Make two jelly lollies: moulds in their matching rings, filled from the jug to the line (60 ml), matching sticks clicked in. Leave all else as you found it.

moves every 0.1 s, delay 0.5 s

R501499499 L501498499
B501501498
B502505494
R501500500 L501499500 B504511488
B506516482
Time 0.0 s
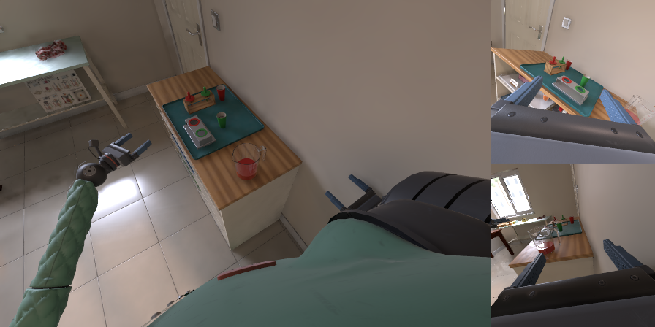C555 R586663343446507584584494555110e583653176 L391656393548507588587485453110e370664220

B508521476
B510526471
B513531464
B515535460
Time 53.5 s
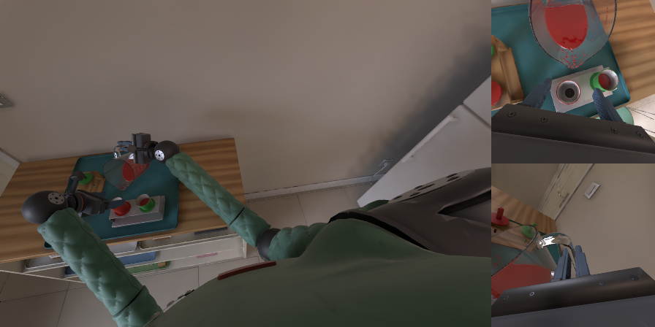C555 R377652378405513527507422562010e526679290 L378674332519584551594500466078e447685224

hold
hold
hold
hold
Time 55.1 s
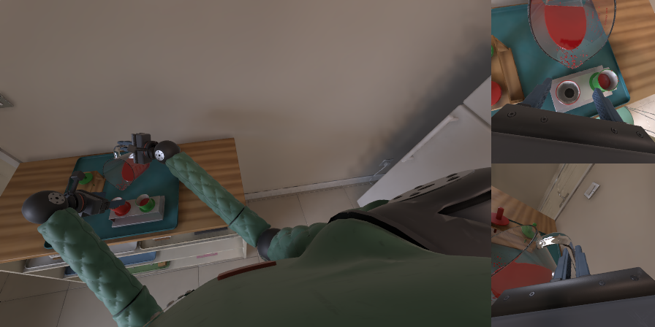C555 R377652378405513527507422562010e526679290 L378674332519584552594500466078e447685224

L501518500500504501500e494501493
L502524500500504501500e494501491
L502524500500503500500
L502520500500502500500
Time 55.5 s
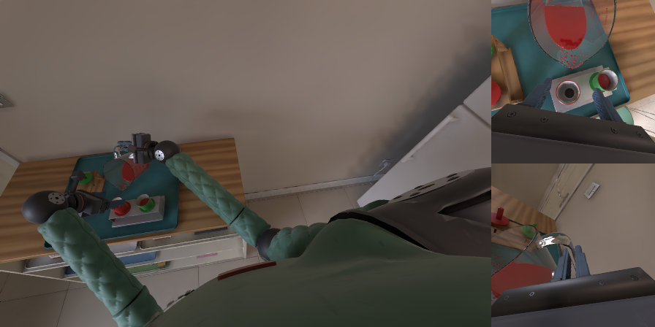C555 R377652378405513527507422562010e526679290 L378674332519584551594500466078e447685224

L502513501
L502507501
hold
L501499499
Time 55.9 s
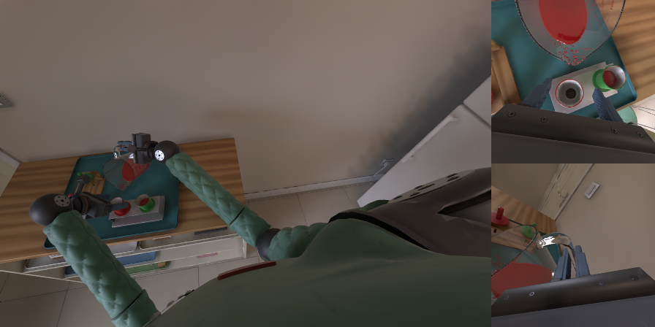C555 R377652378405514527507422562010e526679290 L378683332521584550592500461078e446686219

L501498499500500500486
hold
hold
hold
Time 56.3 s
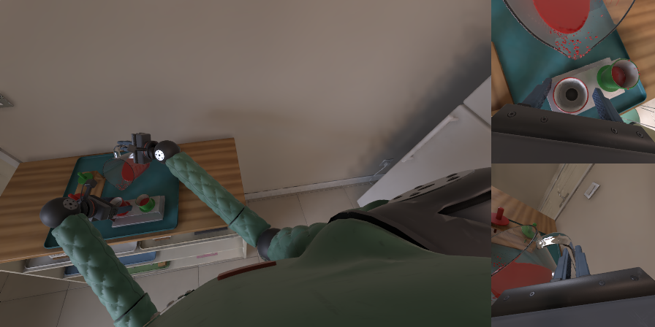C555 R377651378405513527507422562010e526679290 L378688333522584550592500460078e447686218

L502499499500500500493
hold
L501498500500500500494
L501498500
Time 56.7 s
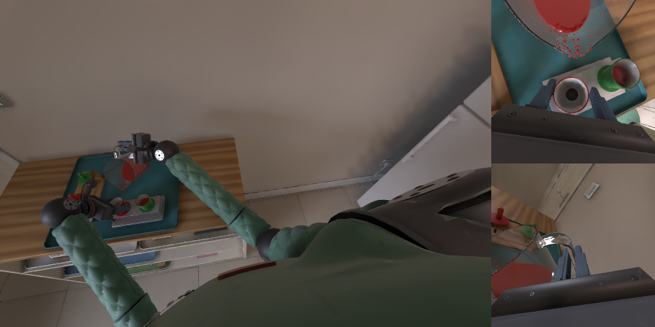C555 R377651378405513527507422562010e526679290 L378688333522584550592500460064e447686218

hold
hold
hold
hold
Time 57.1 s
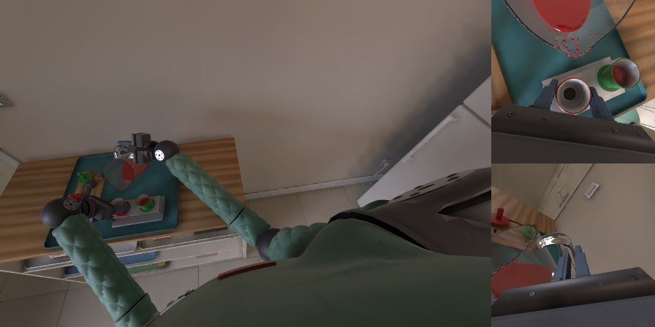C555 R377651378405513527507422562010e526679290 L378689332522584550592500460052e447686218

hold
hold
hold
hold
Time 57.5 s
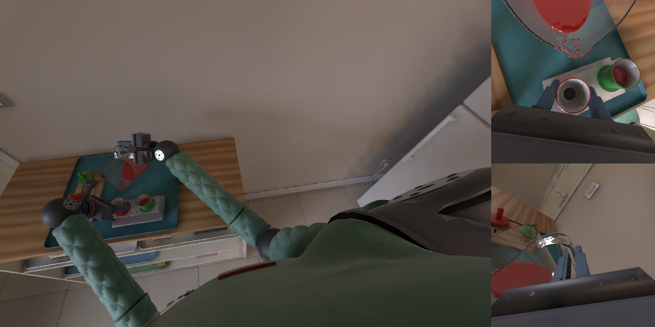C555 R377652378405513527507422562010e526679290 L378689333522584550592500460052e447686218

hold
hold
hold
L501498499500500501521
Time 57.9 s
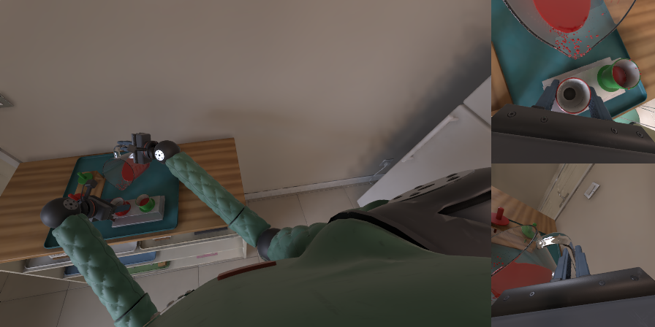C555 R377651378405513527507422562010e526679290 L378688333522584550592500460052e447686218

hold
L501498499500500500500
hold
L502495500
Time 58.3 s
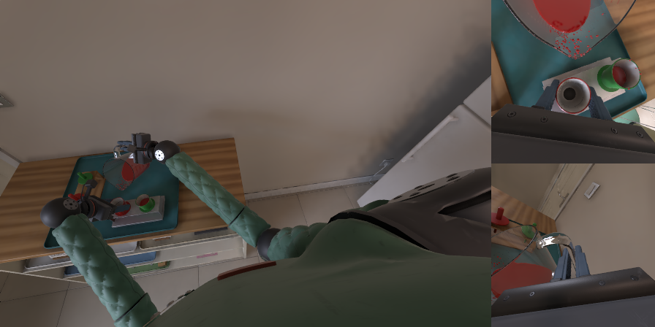C555 R377651378405513527507422562010e526679290 L378688333522584550592500460052e447686218

L502490500
L501481500
L500471499
L496465499500499500500
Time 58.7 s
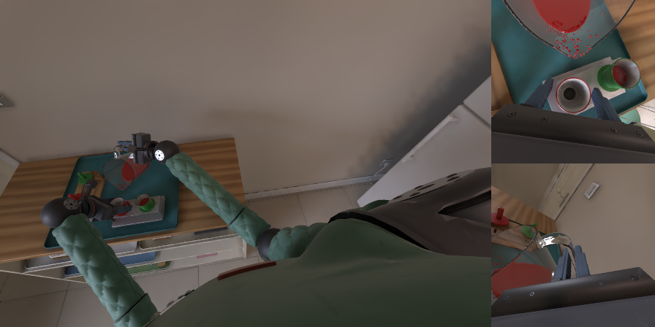C555 R377651378405513527507422562010e526679290 L378688332522584550592500460073e447686218

L488465499500497500500
R501498498 L477467499500495500500e477497520
R501498497 L467471498501493500500e473496519
R501498494 L459476497501491500485
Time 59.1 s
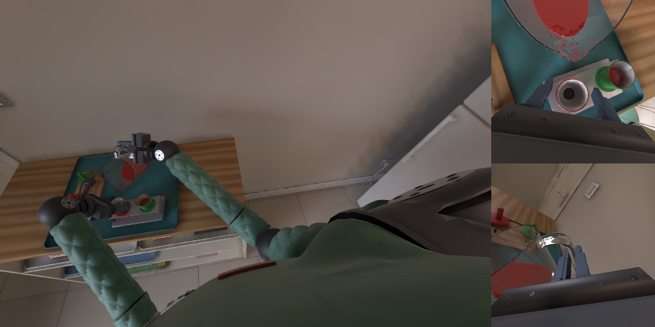C555 R377651378405513527507422562010e526679290 L378683333522584550592500460073e446685221

R502498490 L454483497500490500500
R502498486 L454488497500491500473
R502499483 L454489497501491500500
R502499484 L462491498501493500496e475494511
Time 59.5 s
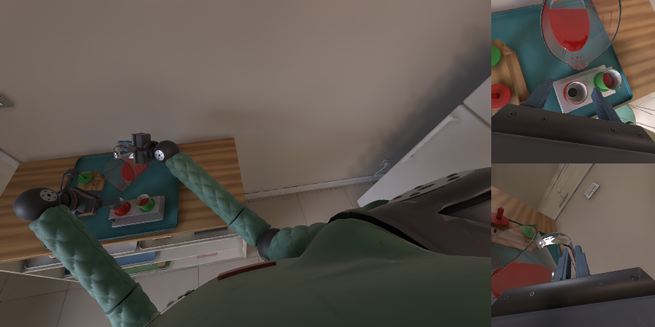C555 R377652378405513527507422562010e526679289 L370669332519584551594500465073e438684228

R502498486 L475494498500495501500
R502498489 L486495499500497501500
R502499492 L496497499
hold
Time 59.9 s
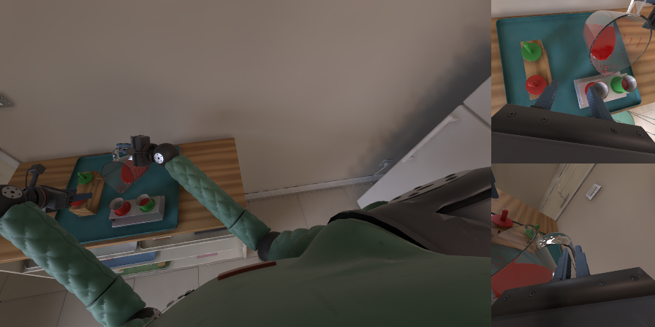C555 R377652373405514527507422562010e527680284 L351663331512583554598499479046e427682235

R501498498
hold
hold
hold
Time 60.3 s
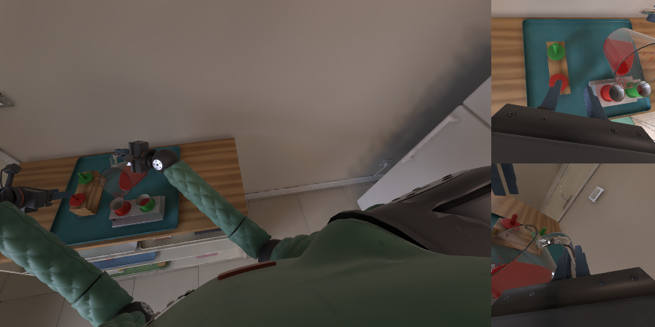C555 R378653368405514527507422562010e528681280 L340661331509583555599500485042e423681237

hold
hold
hold
hold
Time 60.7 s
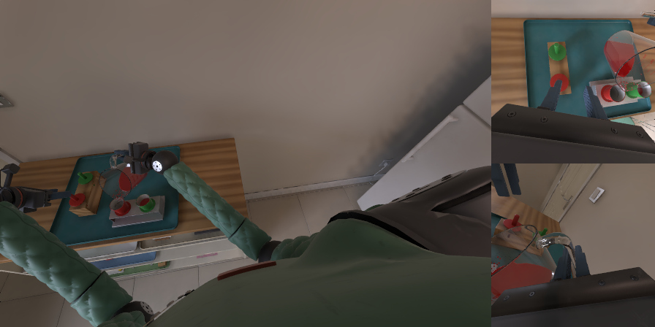C555 R378653368405513527507422562010e527681280 L340661331508583555599500485042e422681237

hold
hold
hold
R502497499
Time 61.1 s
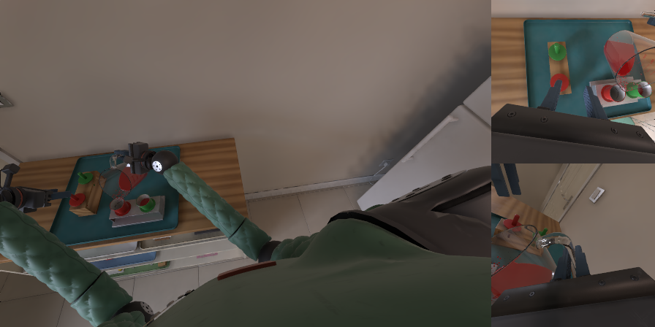C555 R378653368405513527507422562010e527681280 L340661331508583555599500485042e422681237

R502496498501500500500
R502495497502501500500
R501494497503502500500
R501493496504503501500
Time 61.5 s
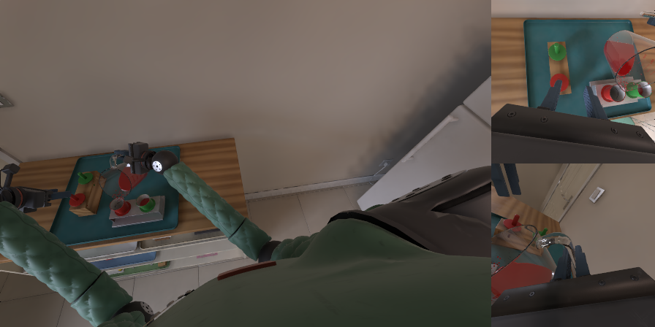C555 R378653368405513527507422562010e527681280 L340661331508583555599500485042e422681237

R501492495505503501500
R502492494506503500500e499500500
R502491495506503500500e502500505
R502492496505502501500e502500506
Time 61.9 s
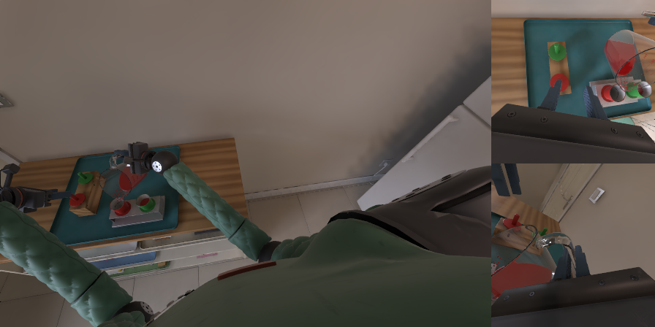C555 R378652367405513528507421560010e527681279 L340661331508583555599500485042e422681237

R501493496504502501500e501500506
R501494496504501500500e500499505
R501494495503500500500e498499503
R501494495503500500500e498499503
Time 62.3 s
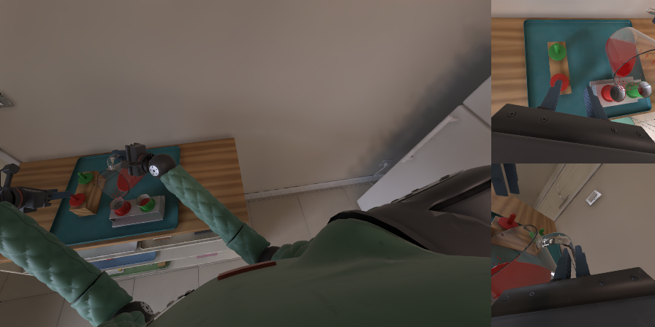C555 R378650366406511533509416554010e527682276 L340661331508583555599500485042e423681237

R501495496503500500500e498499503
R501495497503500500500e498499504
R501495497502500500500e498499504
R501495497502500500500e498499504
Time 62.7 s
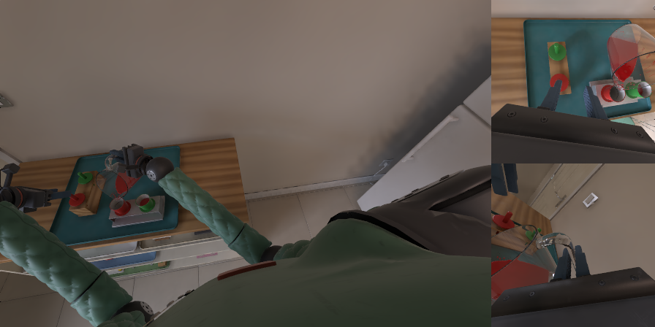C555 R378648364407508537511412547010e528682276 L340661331508583555599500485042e422681237

R501495497502500500500e498499504 L501498500
Re498499504
R501497498
hold
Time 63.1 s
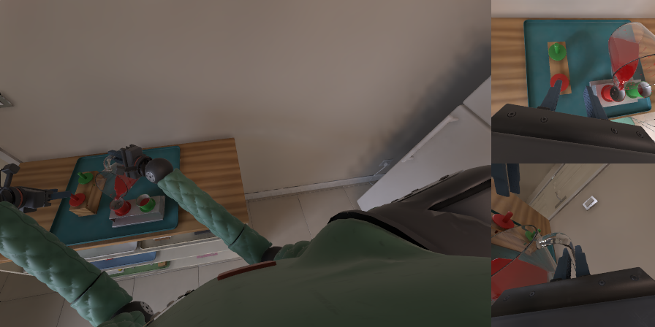C555 R377646363407507537510410542010e528682276 L340661331508583555599500485042e422681237

R502498499501500500500
hold
hold
R501497499
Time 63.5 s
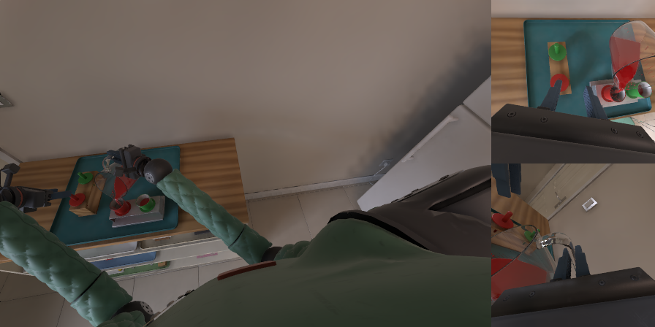C555 R377646362407507537510409541009e529682276 L340661331508583555599500485042e422681237

hold
hold
hold
hold
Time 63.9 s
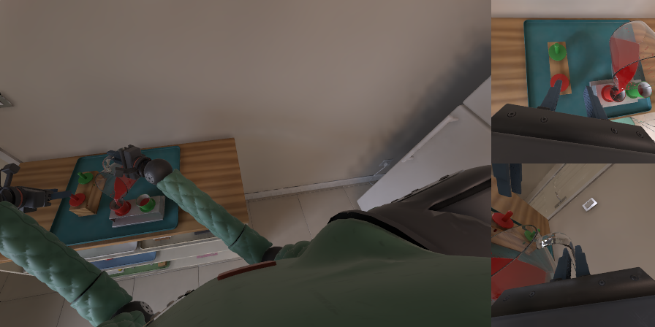C555 R377646362407506537510409540009e529682276 L340661331508583555599500485042e422681237

hold
hold
hold
hold
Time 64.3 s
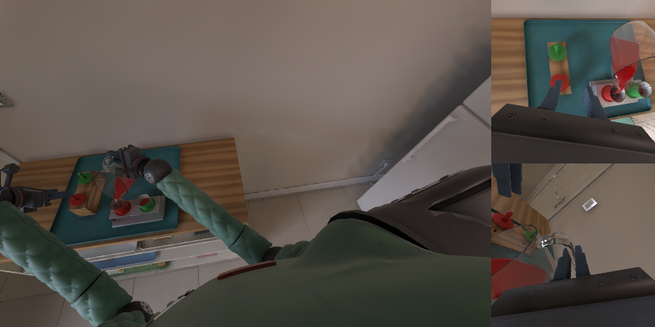C555 R377645362407506537510409540009e529682276 L340661331508583555599500485042e422681237

hold
hold
hold
hold
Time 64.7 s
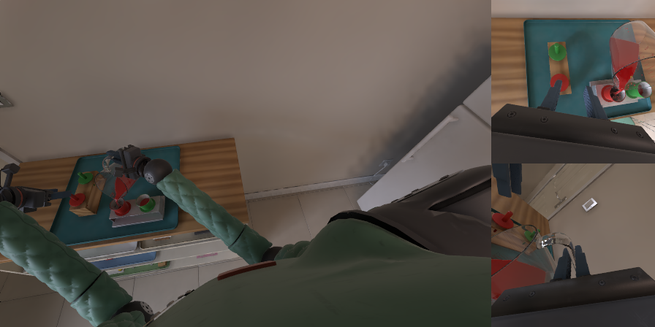C555 R377646362407506537510409540009e529682276 L340661331508583555599500485042e422681237

hold
hold
hold
hold
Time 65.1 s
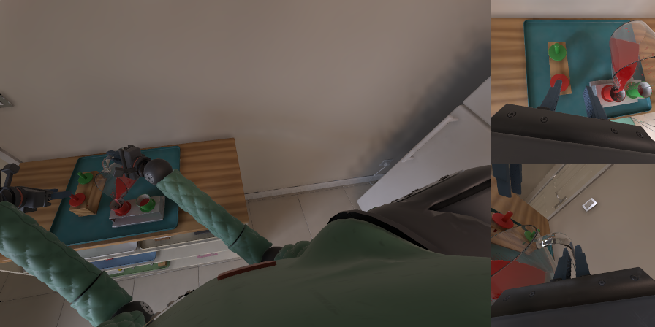C555 R377646362407506537510409540009e529682276 L340661331508583555599500485042e422681237

hold
hold
hold
hold
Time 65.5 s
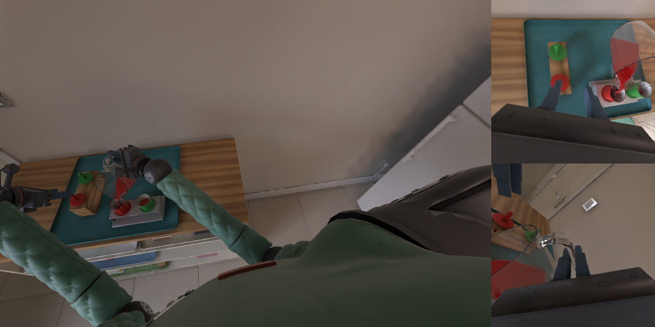C555 R377646362407506537510409540009e529682276 L340661331508583555599500485042e422681237

hold
hold
hold
hold
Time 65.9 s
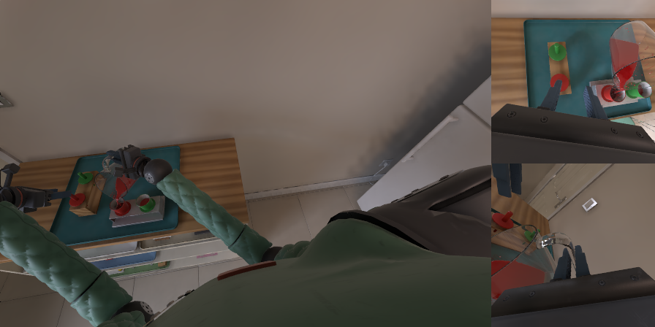C555 R377646362407506537510409540009e529682276 L340661331508583555599500485042e422681237

hold
hold
hold
hold
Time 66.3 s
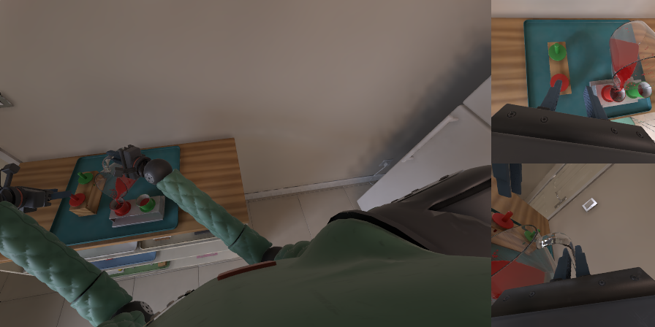C555 R377646362407506537510409540009e529682276 L340661331508583555599500485042e422681237

hold
hold
hold
hold
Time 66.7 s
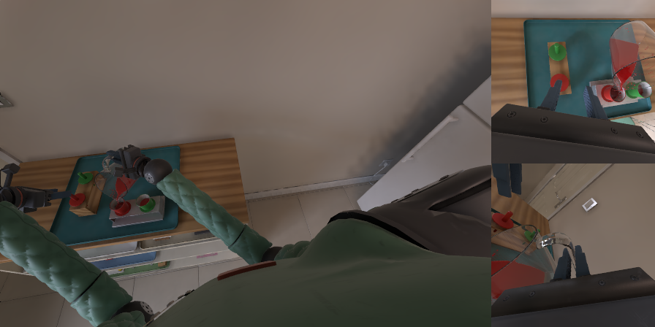C555 R377646362407506537510409540009e529682276 L340661331508583555599500485042e422681237

hold
R502499501498500501500
R502501503496500501500
R502504505494500501500
